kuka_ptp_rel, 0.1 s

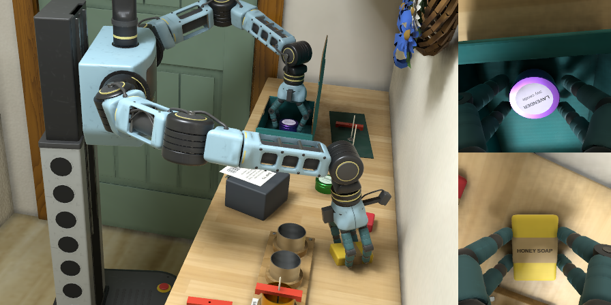R joints 107 57 -118 64 -74 69 -97, 590 -451 21, 22 4 -97, 19 -98 0, 47, tips 19 -31 131, 19 32 131, -19 32 131, -19 -32 131. L joints 114 35 -120 91 -70 75 31, 513 166 26, -1 0 -100, 96 -29 -1, 58, tips 19 38 130, 19 -37 131, -19 -37 131, -19 37 131. Torso joints 585. Base. Camera 291 -1481 785, 2 88 -47, 100 0 5

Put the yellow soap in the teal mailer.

R: PTP_REL {A1 0.06, A2 -0.04, A3 0.03, A4 -0.09, A5 0.02, A6 0.11, A7 -0.05}
R: GRIP(32.3)
L: PTP_REL {A1 0.06, A2 0.07, A3 0.00, A4 0.10, A5 0.00, A6 0.02, A7 0.03}
L: GRIP(61.2)
